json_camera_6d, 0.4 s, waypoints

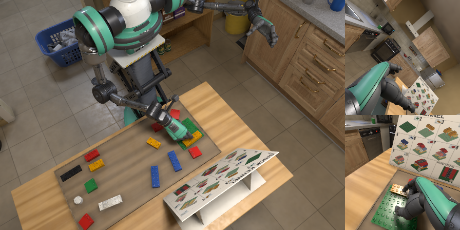R 70 76 1194, 39 17 90, 60 70 -39, 29, tips 15 18 124, 13 82 127, 6 43 74, -10 40 66, -22 39 59. L 404 -352 1145, -43 80 -42, -90 -37 23, 96, tips 15 12 123, 21 -106 124, 4 -106 125, -13 -107 122, -28 -104 102. Base. Camera 2014, -4 -50 -86
{"right": {"position": [0.070, 0.076, 1.194], "rotation": [0.699, -0.693, -0.175, 0.598, 0.701, -0.388], "gripper": 0.029, "thumb": [0.015, 0.018, 0.124], "index": [0.013, 0.082, 0.127], "middle": [0.006, 0.043, 0.074], "ring": [-0.010, 0.040, 0.066], "little": [-0.022, 0.039, 0.059]}, "left": {"position": [0.404, -0.352, 1.145], "rotation": [-0.027, -0.482, -0.876, -0.901, -0.368, 0.230], "gripper": 0.096, "thumb": [0.015, 0.012, 0.123], "index": [0.021, -0.106, 0.124], "middle": [0.004, -0.106, 0.125], "ring": [-0.013, -0.107, 0.122], "little": [-0.028, -0.104, 0.102]}, "base": [0.000, 0.000, 0.000]}

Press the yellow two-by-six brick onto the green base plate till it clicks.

{"right": {"position": [0.071, 0.073, 1.190], "rotation": [0.701, -0.691, -0.177, 0.599, 0.705, -0.379], "gripper": 0.027, "thumb": [0.015, 0.018, 0.124], "index": [0.014, 0.075, 0.125], "middle": [0.007, 0.044, 0.074], "ring": [-0.010, 0.040, 0.066], "little": [-0.021, 0.039, 0.059]}, "left": {"position": [0.403, -0.352, 1.144], "rotation": [-0.027, -0.482, -0.876, -0.901, -0.368, 0.230], "gripper": 0.096, "thumb": [0.015, 0.012, 0.123], "index": [0.021, -0.106, 0.124], "middle": [0.004, -0.106, 0.125], "ring": [-0.013, -0.107, 0.122], "little": [-0.028, -0.104, 0.102]}, "base": [0.000, 0.000, 0.000]}
